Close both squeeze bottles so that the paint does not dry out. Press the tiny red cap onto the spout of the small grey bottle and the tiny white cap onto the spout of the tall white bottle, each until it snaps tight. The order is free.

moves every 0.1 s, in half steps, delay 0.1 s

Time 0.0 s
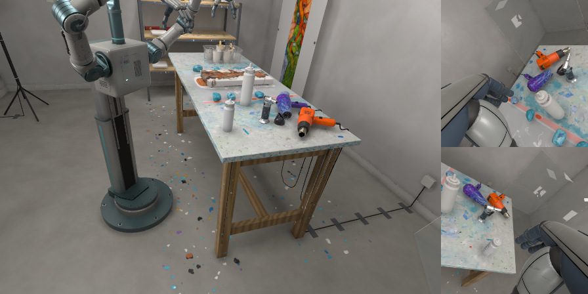C533 R457538541500600500599500484093t515490622i521603619m504605623r487605619l472601598e368530501 L508532626500600500401500515093t515510622i521397619m504395623r487394619l472398598e450550674

hold
Lm500501500
Li498500500m500515501r500508502l500502501
Li496500500m500539494r500536501l501519507
Li495500500m501558477r501558485l504543503
Lm502552466r503561465l508561482
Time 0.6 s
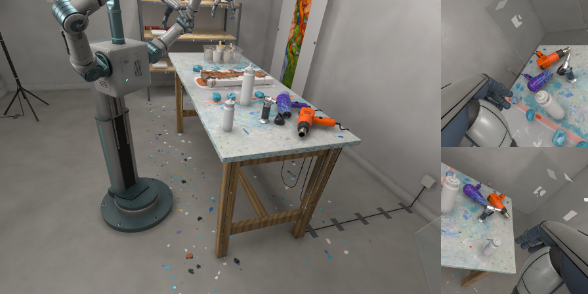C533 R457538540500600500599500484093t515490622i521603619m504605623r487605619l472601598e368530501 L508532626500600500401500515086t515510622i518397619m504422622r487416622l472409603e450550674

Lm502530470r504539462l509549468
Li499500500r503517472l506526473
Lm501503493r501503489l503508484
Lt500499500i500501500r500502494l502502493
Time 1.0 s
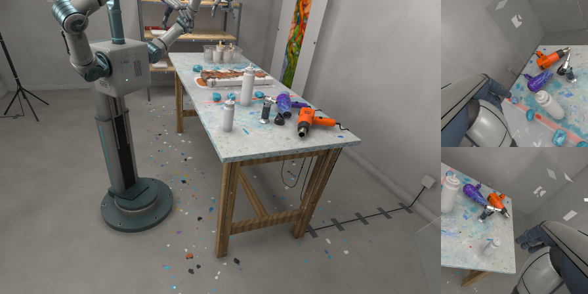C533 R457538540500600500599500484093t515490622i521603619m504605623r487605619l472601598e368530501 L508532626500600500401500515065t515510622i516397619m506463589r491467585l480466578e450550674

L503512494500502500500t500488500i499511503r500501496
L507532484500506500500t500488500
L513556474500512500500t500489500
L519578464500516500500t500492496i500506499
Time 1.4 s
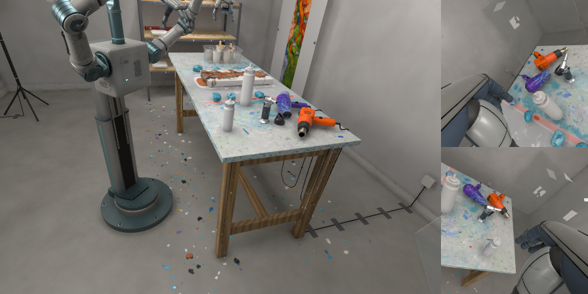C533 R457538540500600500599500484093t515490622i521603619m504605623r487605619l472601598e368530501 L509537623500600500402500519050t515500622i515406621m507464587r491469579l482468571e451553675

L520590459500518500500t500489487i500510490
L519594457498520501500t500490487i501513484
L518592458498520501500t501490488i502511485
L518584458500518500500t502488492i502510491
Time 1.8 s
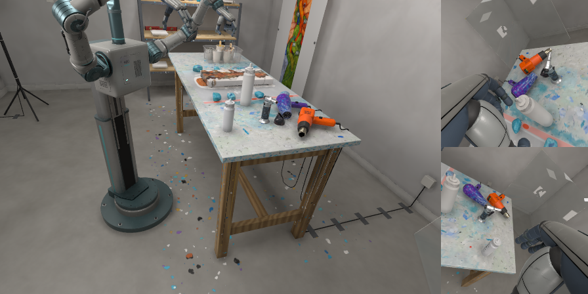C533 R457538540500600500599500484093t515490622i521603619m504605623r487605619l472601598e368530501 L513554615500600501405499531033t515488612i515417614m507464587r491469579l482468571e455564678

L517580461500516500500t502489495i502510497e514544504
L516574463497516499500t501489497i501511499e518552499
L516572468497516499500t500497499i501505499m500500499r500500499l501500499e519558496
L516574468498514501500t500497500i500504500m499500500l501500500e518554492
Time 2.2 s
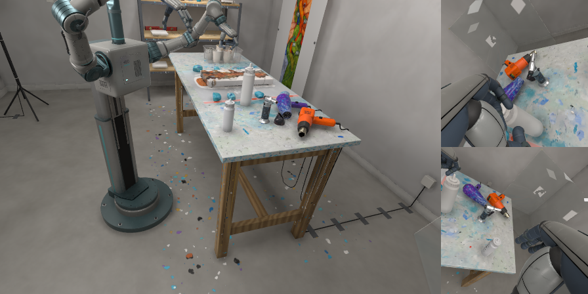C533 R457538540500600500599500484093t515490622i521603619m504605623r487605619l472601598e367530501 L517574606500600500410500544011t517474604i517431605m507464587r491469579l482468571e458573679

L519582464500516500500t500499500e517554490
L520582461500518500500t500498500m500500501e515548489
L519592457500518500500t500499499i501504499m501500500e513546490
Re501502502 L519594457498518501500t501492496i502510495m501501496r500501496l501500497e509542491
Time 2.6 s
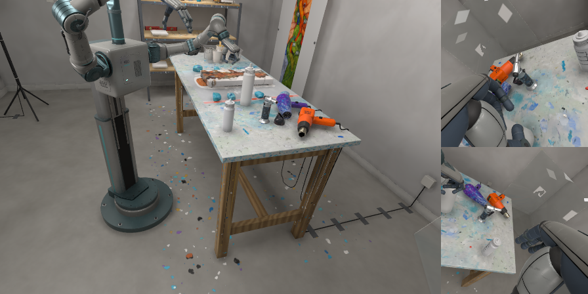C533 R457538540500600500599500484093t515490622i521603619m504605623r487605619l472601598e368530501 L521591598500600500417500555008t517472604i518434605m506464587r491469578l482468570e462585677

L519594457498520501500t500499500i500501500m499500500r500500499l500499500e508534489
L520594459500520500500i499497501m499500501r500500501e506530490
L519596460500518500500r500500502e507530487
L515600462499518498500e505532488
